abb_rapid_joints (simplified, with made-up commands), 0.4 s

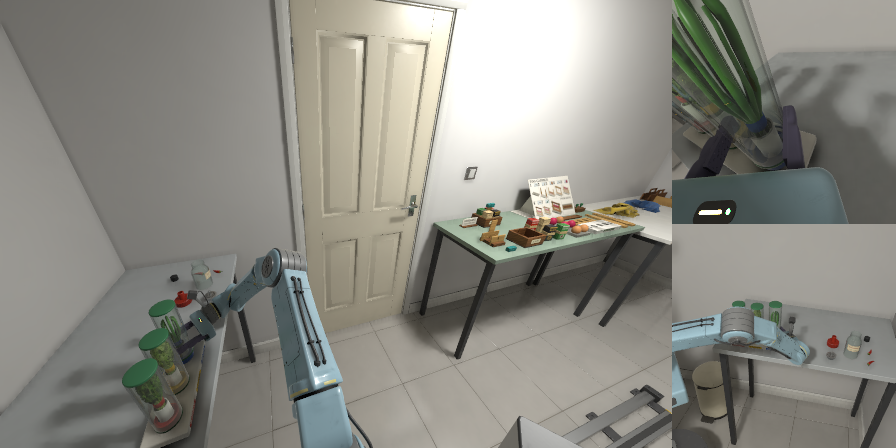R joints 40 65 33 84 30 89 17, 640 -19 949, 14 99 -7, 99 -14 1, 55. Torso joints 522. Base. Camera -10 107 1541, 49 -76 -43, -84 -54 0
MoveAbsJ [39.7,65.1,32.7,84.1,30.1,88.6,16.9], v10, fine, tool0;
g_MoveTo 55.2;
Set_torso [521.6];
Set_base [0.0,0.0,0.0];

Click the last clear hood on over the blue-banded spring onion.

MoveAbsJ [39.2,68.0,32.2,82.7,29.5,88.1,15.4], v60, fine, tool0;
g_MoveTo 44.2;
